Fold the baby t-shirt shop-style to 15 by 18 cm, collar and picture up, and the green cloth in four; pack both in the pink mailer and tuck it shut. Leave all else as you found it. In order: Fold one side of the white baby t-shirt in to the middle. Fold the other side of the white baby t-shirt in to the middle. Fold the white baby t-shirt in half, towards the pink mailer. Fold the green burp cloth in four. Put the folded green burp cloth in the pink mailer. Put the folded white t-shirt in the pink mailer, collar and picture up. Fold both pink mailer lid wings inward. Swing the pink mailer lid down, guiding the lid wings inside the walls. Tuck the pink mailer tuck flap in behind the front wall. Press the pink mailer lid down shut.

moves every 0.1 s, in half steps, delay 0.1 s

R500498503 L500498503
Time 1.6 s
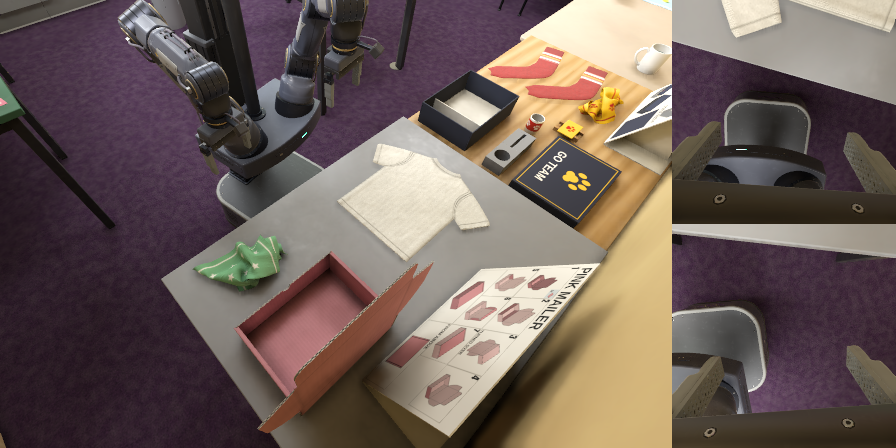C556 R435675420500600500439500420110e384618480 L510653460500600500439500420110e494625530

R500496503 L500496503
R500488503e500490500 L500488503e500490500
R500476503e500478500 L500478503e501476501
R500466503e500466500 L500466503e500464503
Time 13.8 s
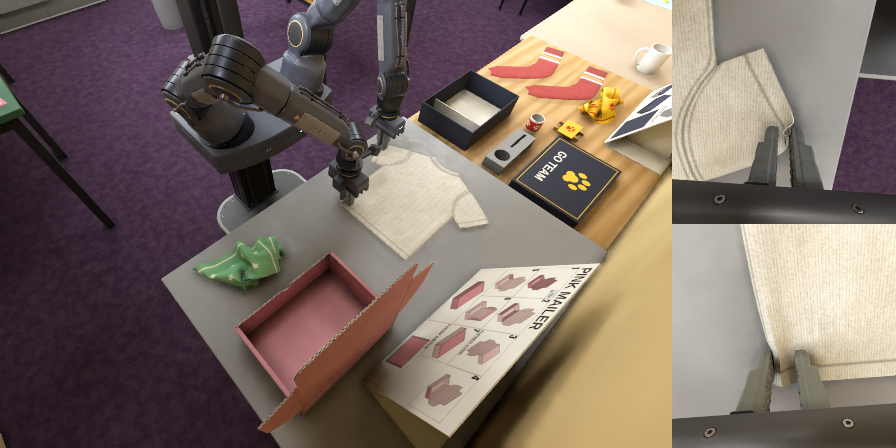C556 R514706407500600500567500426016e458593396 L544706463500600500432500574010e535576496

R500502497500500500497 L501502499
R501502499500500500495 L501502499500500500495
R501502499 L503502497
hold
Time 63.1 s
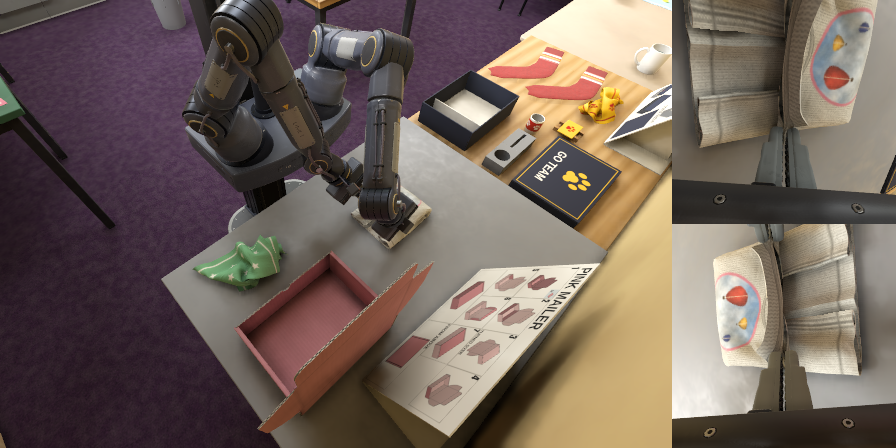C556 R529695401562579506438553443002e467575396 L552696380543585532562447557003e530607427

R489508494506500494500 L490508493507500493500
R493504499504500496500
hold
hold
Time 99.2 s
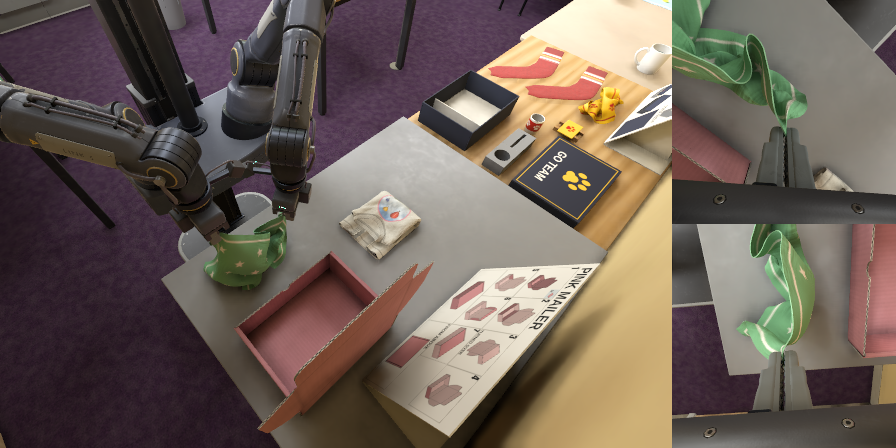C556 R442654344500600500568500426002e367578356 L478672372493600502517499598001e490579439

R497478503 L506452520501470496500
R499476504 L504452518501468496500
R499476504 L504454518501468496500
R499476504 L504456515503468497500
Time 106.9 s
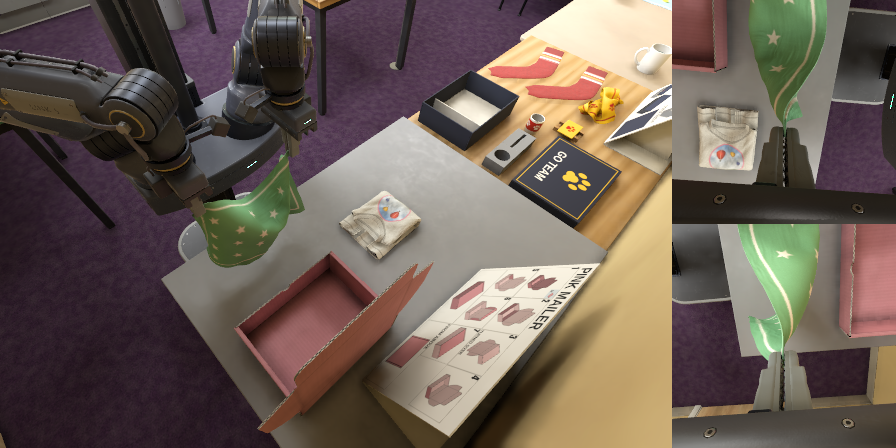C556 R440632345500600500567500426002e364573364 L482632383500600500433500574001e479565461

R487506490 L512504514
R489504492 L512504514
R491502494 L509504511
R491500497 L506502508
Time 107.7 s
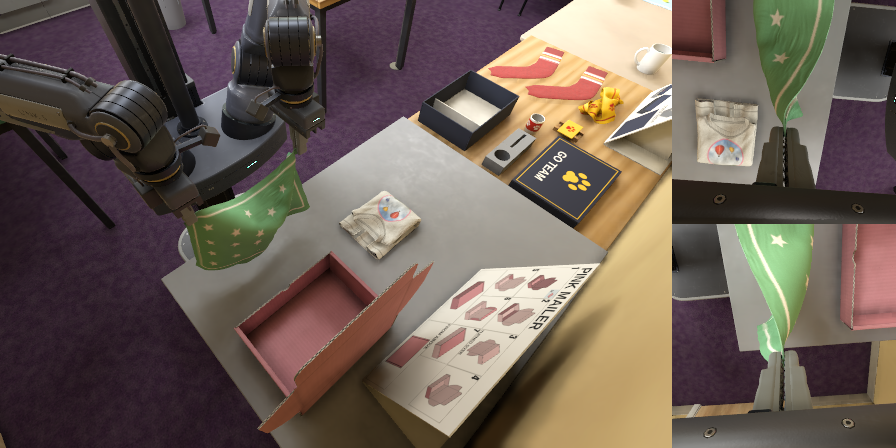C556 R437634342500600500567500426002e362572365 L485634386500600500433500574001e479564464

hold
hold
hold
hold
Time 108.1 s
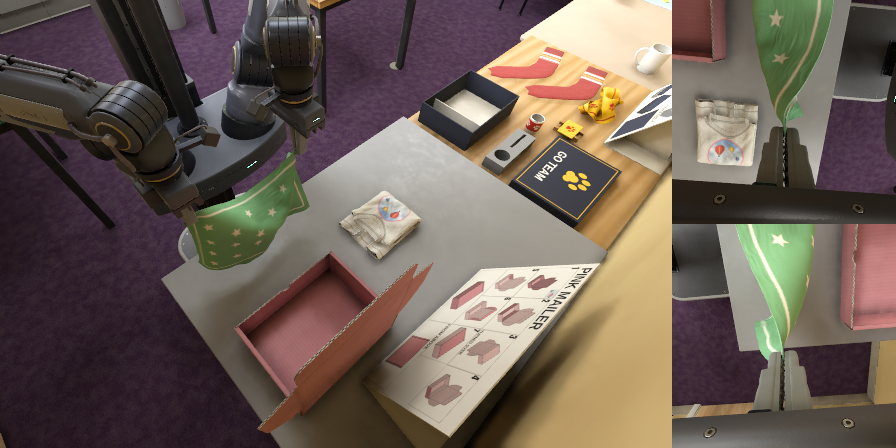C556 R437634342500600500567500426002e362572365 L485634386500600500433500574001e479564464

hold
hold
hold
hold
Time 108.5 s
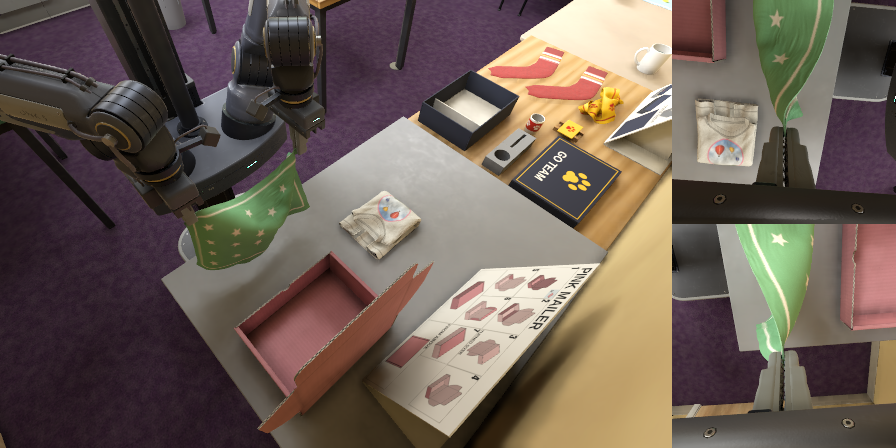C556 R437634342500600500567500426002e362572365 L485634386500600500433500574001e479564464

R496500501 L500500503
R493500499 L501500504
R490500493 L504502507
R489500492 L506502508
R486502489 L506502508
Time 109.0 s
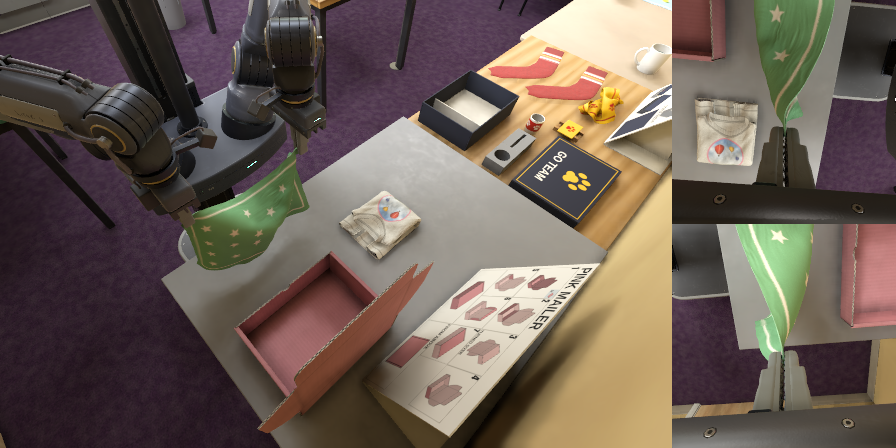C556 R436634341500600500568500426002e361572365 L486634387500600500433500574001e479564464

R483502489 L507502510
R483502489 L509502508
R487502490 L507502507
R490502493 L504500507
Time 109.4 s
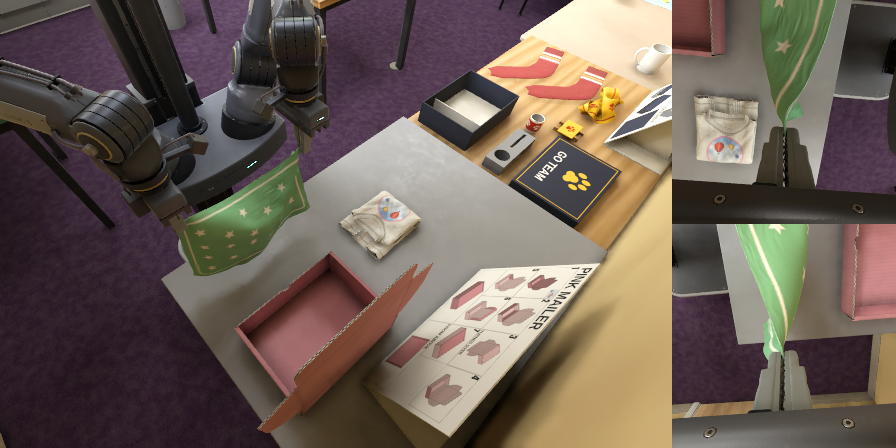C556 R433635339500600500567500426002e360572366 L487635388500600500433500574001e480564465

R493500496 L503500506
hold
L500500503
R499498501
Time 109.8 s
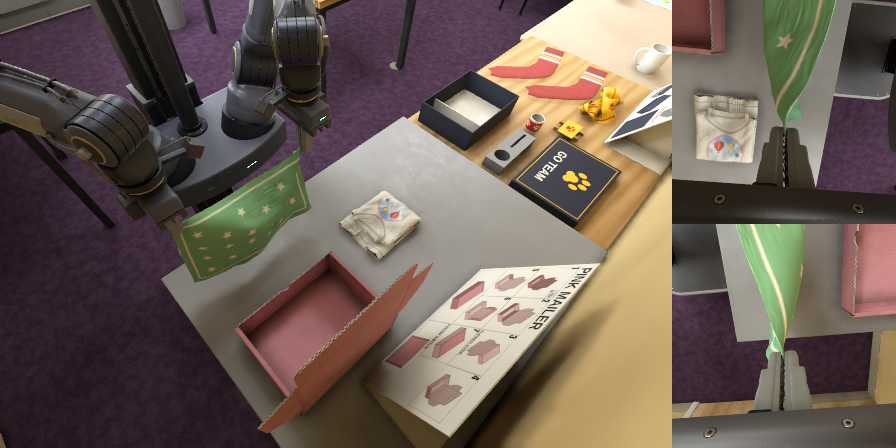C556 R432635337500600500567500426002e359572367 L488635389500600500433500574001e480564466

hold
hold
hold
hold
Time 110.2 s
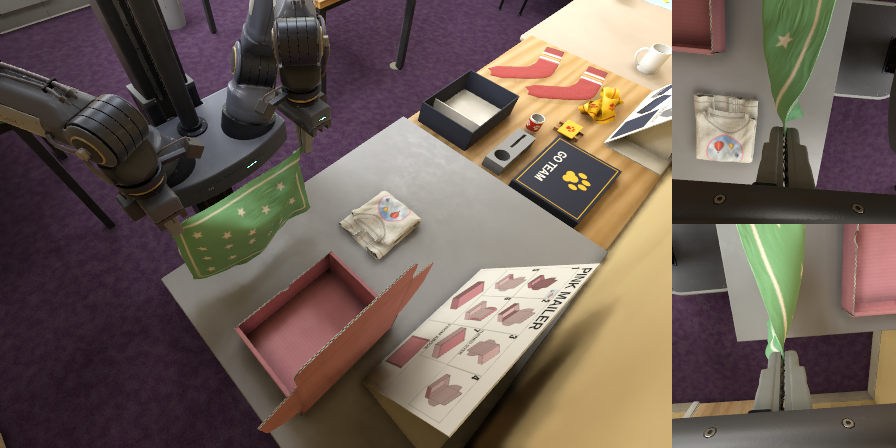C556 R432635337500600500567500426002e359572367 L488635389500600500433500574001e480564466

hold
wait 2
R496500504 L497500506501500496500
R492502509 L494502511504500493500
R485504516e487496510 L490504519507500493500
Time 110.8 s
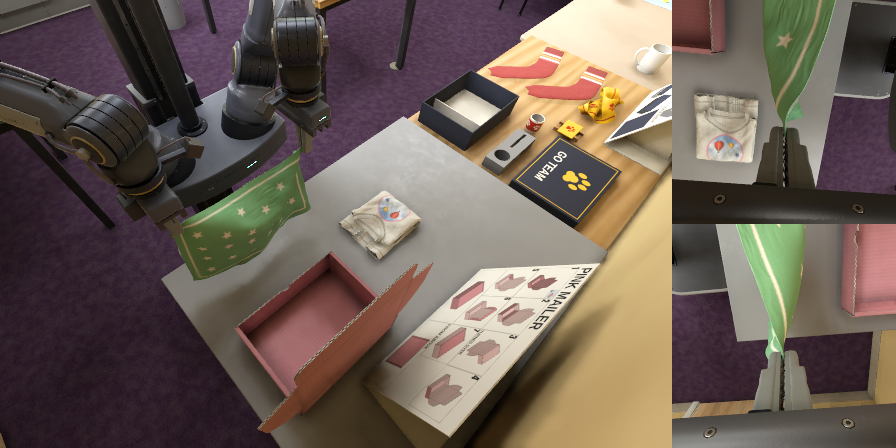C556 R431635337500600500567500426002e359571367 L488635389501600501433500574001e480564466

R480506520 L486508523507500493500
R476508522 L482512527507500493500
R476510522 L482514530506498491500
R475512520 L483514529507498493500
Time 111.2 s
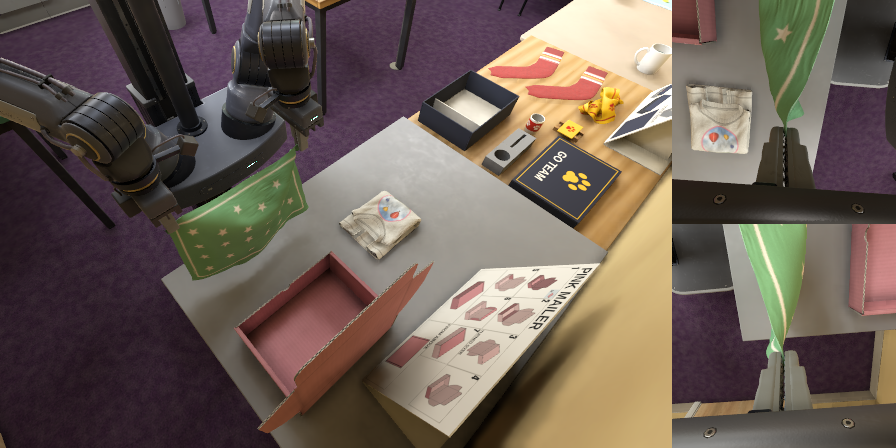C556 R428637341500600500568500426002e356570371 L485637393506600505433500574001e478563467

R478512520 L485516527506500494500
R483512514 L489516520506500494500
R489514511 L492516514507500493500
R494516506 L496518507508500491500
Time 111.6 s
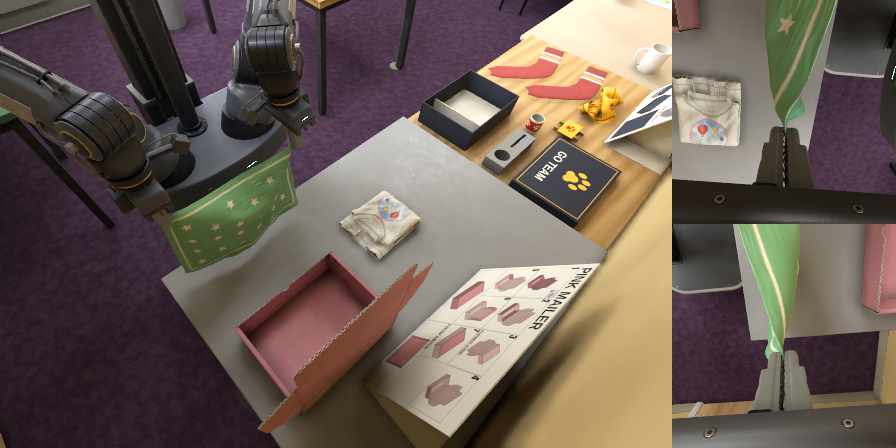C556 R423639344500600500567500426002e354567378 L482640398511599510433500574001e477563468

R499516501 L500520503508500491500
R503518497 L503520497507500490500
R506520497 L504520496508500489500
R507522496 L506522494510500490500
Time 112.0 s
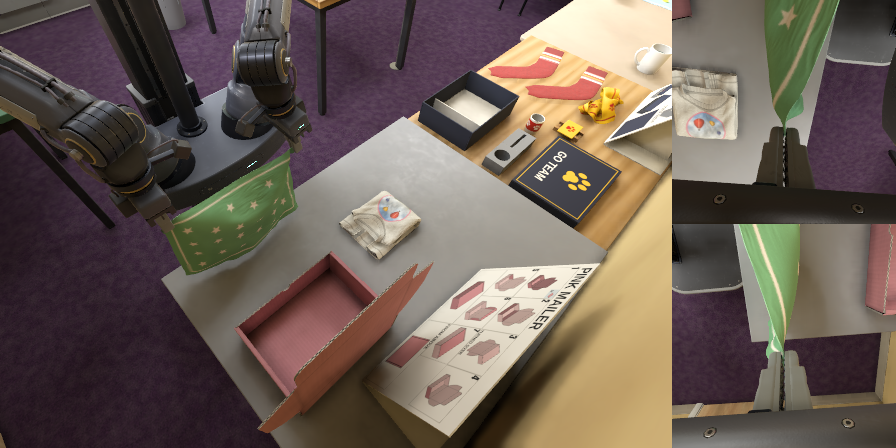C556 R423643344500600500567500426002e354567377 L482644398517597515433500574001e476563464

R507522493 L507522493508500491500
R510522490501500501500 L511522491510498493500
R511522489503500503500 L514520488511498494500
R515520484504500504500 L517520483511498494500
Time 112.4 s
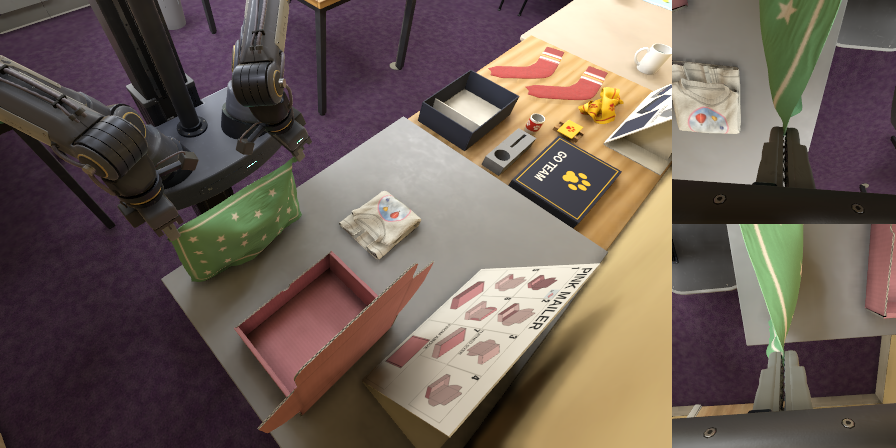C556 R425648342500600501567501426002e355570372 L484649396523595522432499574001e476565456

R520520480504498504500 L520522480511498494500
R522520480504498504500 L520522480511496497500
R521522478504500504500 L521522478511496497500
R521524478504500504500 L522524480507498498500
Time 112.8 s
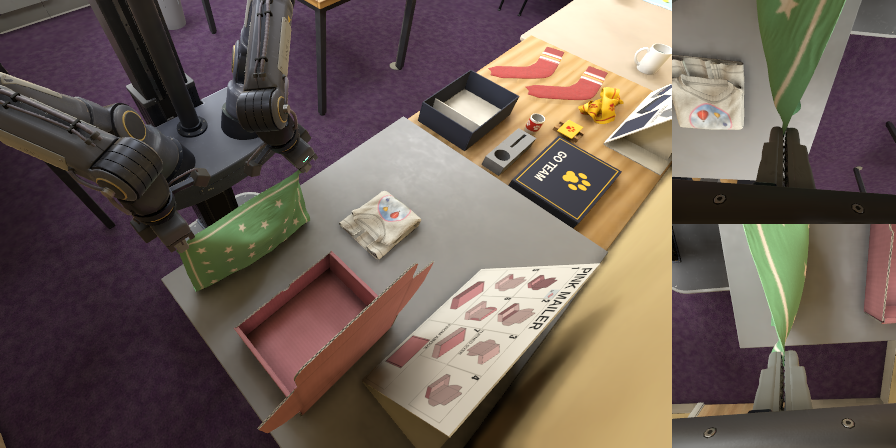C556 R429653338497600504568505427002e359575361 L488654392526592531431495572001e477569446

R521524478503500503500 L521526478504498501500
R524526478503500503500 L522526477503498503500
R525528477503500503500 L524528476503498503500
R522528477503500503500 L524528478503498503500
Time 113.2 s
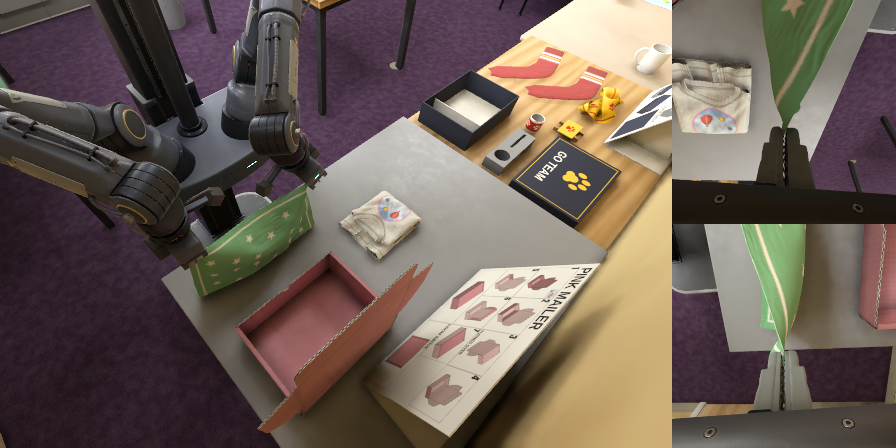C556 R432657334495600506567508427002e364581353 L492658388525590535430492571001e478574438

R522528477503500503500 L522530477503498503500
R521528478503500503500 L521528478503498503500
R521528478503500503500e531538466 L521528478
R521528478503500503500 L522530480501498501500
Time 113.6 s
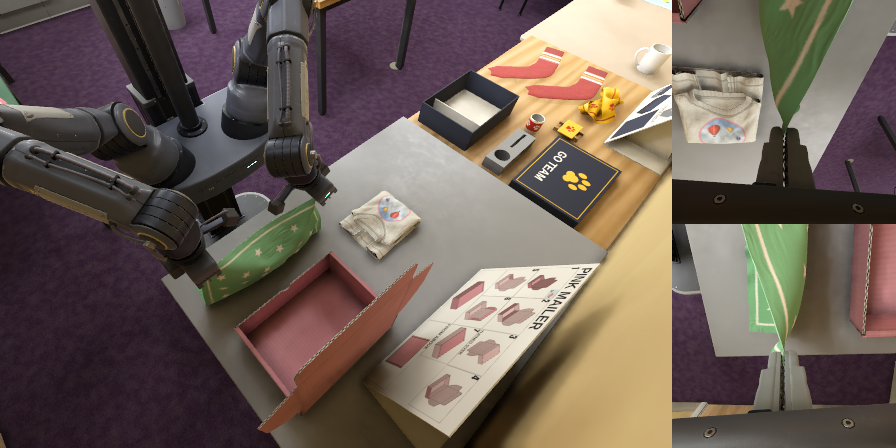C556 R438664328492599509567512427002e370587346 L497665382522590538429488570001e481579431

R520528480503500503500 L521530478503498503500
R521532478503500503500 L522532480503498503500
R522534480503500503500 L521534478
R521532481503500503500 L520532480501498501500
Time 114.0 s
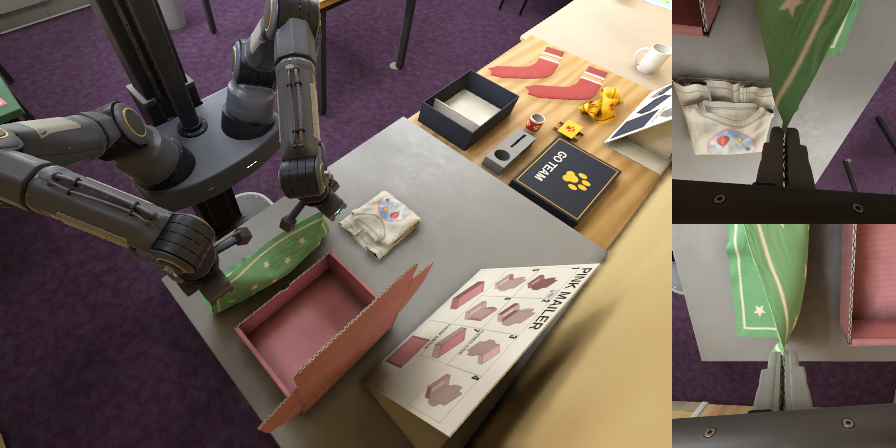C556 R442671323490599512567515427002e376594341 L501672377520589540429486569001e483586425

R518528481 L518530481503498503500
R517526483501500501500 L518528484
R514524486503500503500 L514524486501498501500
R511516491 L510516490501498501500
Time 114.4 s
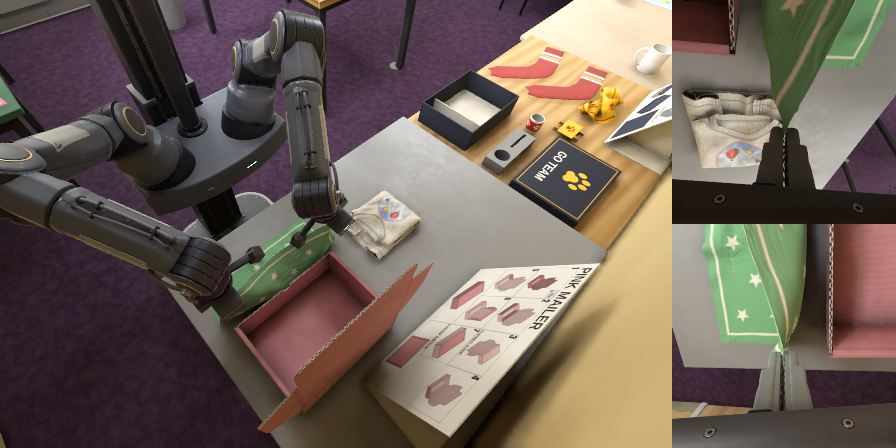C556 R446677319488598514566518427002e382600337 L506678372519589542428483567001e485593419

R507510496503500503500 L507510496503498503500
R503504500 L503506500
hold
hold
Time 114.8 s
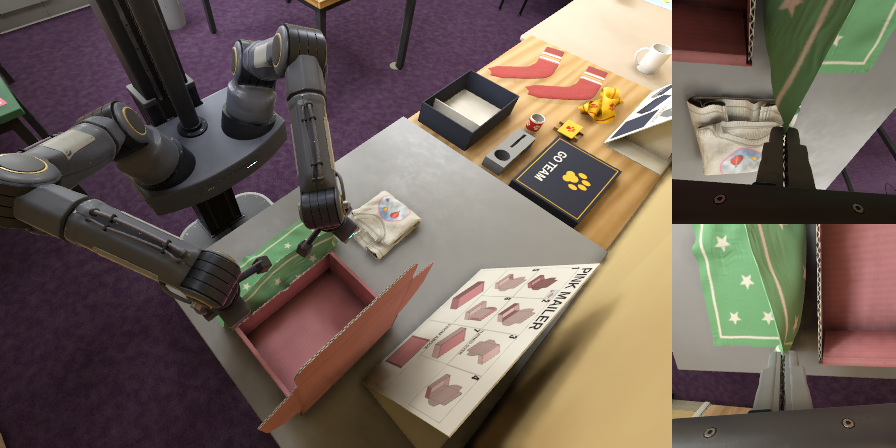C556 R448680317487598516566521428002e385603336 L507681371517589543427481566001e486597416

hold
L500498503
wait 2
R501498501
hold
R500498503
